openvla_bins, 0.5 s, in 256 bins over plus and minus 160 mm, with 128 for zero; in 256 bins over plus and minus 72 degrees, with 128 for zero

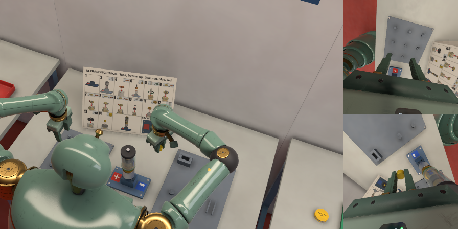R -47 130 1663, -6 60 80, -68 56 -48, 20. L -438 76 1688, -7 60 79, 35 -73 59, 50. Base. Camera 1641, 7 -60 -79

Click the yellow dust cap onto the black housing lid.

59 114 76 128 128 128 28 128 128 128 128 128 128 116 128 128 128
